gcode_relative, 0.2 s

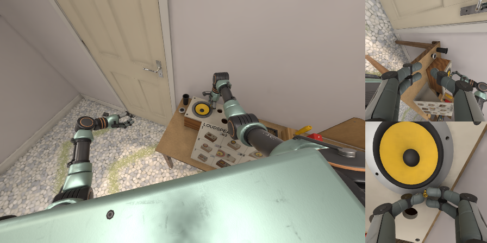R 606 -333 940, 0 1 -100, 98 -19 0, 2, tips 0 -12 129, 12 9 131, -12 7 130. L 576 209 992, 41 -68 -61, 32 -52 79, 17, tips 0 17 145, 12 -16 147, -12 -17 147. Base. Camera 121 -14 1629, 50 -11 -86, -21 -98 0

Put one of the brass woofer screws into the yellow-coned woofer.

T1 G91 G1 X-0.2 Y0.5 Z-2.1 A0.0 B0.0 C0.0 S0.3
T2 G91 G1 X0.0 Y0.0 Z0.0 A0.0 B0.0 C0.0 S16.3
